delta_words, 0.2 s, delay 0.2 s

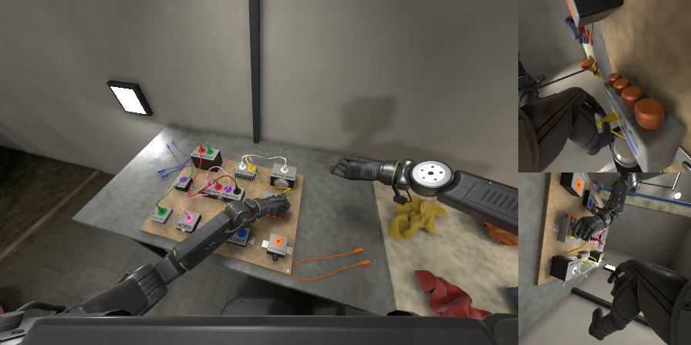R 258 402 364, -13 50 86, -99 0 -15, 31, tips 13 9 91, 13 70 92, 5 36 62, -8 34 55, -18 32 50. L 83 569 350, 32 42 85, -94 1 35, 0, tips 14 -30 90, 15 -48 92, 6 -38 52, -9 -37 46, -19 -35 42. Base. Head 0 50. Camera 621, 0 77 64, 100 0 0

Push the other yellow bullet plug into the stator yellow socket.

R right 0 open 1t500500500i500500500m500500499r500500500l500500500 L left 1 up 5 away 1 tipaway 0 close 1t500496498i501507498m500500500r500500500l500500500 E499500
